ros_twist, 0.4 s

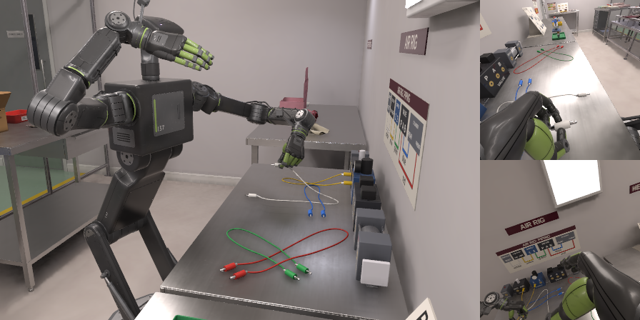R 334 -136 481, 21 80 -56, 98 -18 10, 96, tips 15 -12 123, 21 106 124, 4 106 125, -13 107 122, -28 104 102. L 425 236 78, -42 -24 -88, -55 83 4, 2, tips 18 -34 107, 19 -56 108, 7 -44 63, -10 -43 56, -22 -42 51. Base. Camera 1053 -1045 520, -51 81 -28, 85 53 0

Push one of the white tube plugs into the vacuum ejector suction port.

right_twist: {linear: {x: -0.001, y: 0.001, z: 0.000}, angular: {x: 0.00, y: 0.00, z: 0.00}}
right_gripper: {position: 0.096}
right_thumb: {thumb_x: 0.000, thumb_y: 0.000, thumb_z: 0.000}
right_index: {index_x: 0.000, index_y: 0.000, index_z: 0.000}
right_middle: {middle_x: 0.000, middle_y: 0.000, middle_z: 0.000}
right_ring: {ring_x: 0.000, ring_y: 0.000, ring_z: 0.000}
right_little: {little_x: 0.000, little_y: 0.000, little_z: 0.000}
left_twist: {linear: {x: 0.043, y: 0.059, z: -0.002}, angular: {x: 0.09, y: 0.11, z: 0.89}}
left_gripper: {position: 0.000}
left_thumb: {thumb_x: 0.000, thumb_y: 0.000, thumb_z: 0.000}
left_index: {index_x: 0.000, index_y: 0.000, index_z: 0.000}
left_middle: {middle_x: 0.000, middle_y: 0.000, middle_z: 0.000}
left_ring: {ring_x: 0.000, ring_y: 0.000, ring_z: 0.000}
left_little: {little_x: 0.000, little_y: 0.000, little_z: 0.000}
cmd_vel: {linear: {x: 0.000, y: 0.000}, angular: {z: 0.000}}
